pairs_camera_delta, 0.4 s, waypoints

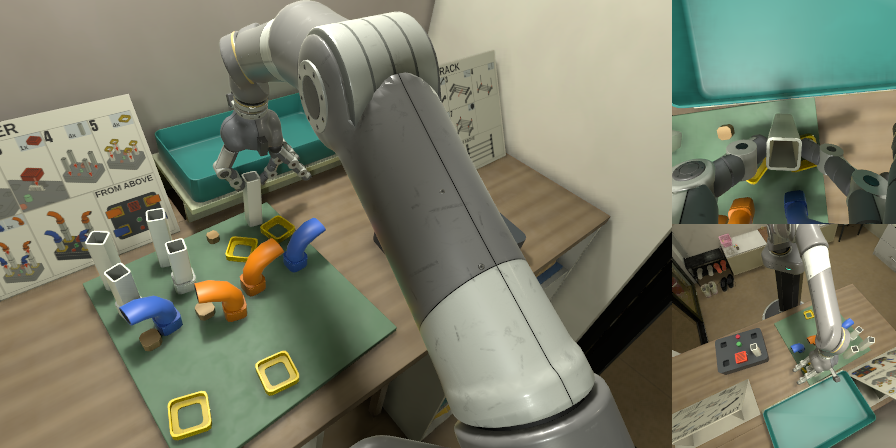R -178 -95 913, -15 63 76, 87 -28 40, 27, tips 0 -27 175, 30 113 167, 0 24 177, -30 113 167. Camera 706, 8 -72 -69

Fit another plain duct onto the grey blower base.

position x=+0 y=-5 z=-5 rotation rx=-0.2 ry=-0.1 rz=+0.0 grip=-13 thumb thumb_x=+0 thumb_y=+16 thumb_z=-5 index index_x=+0 index_y=-5 index_z=+4 middle middle_x=+0 middle_y=-23 middle_z=-9 ring ring_x=+0 ring_y=-5 ring_z=+4
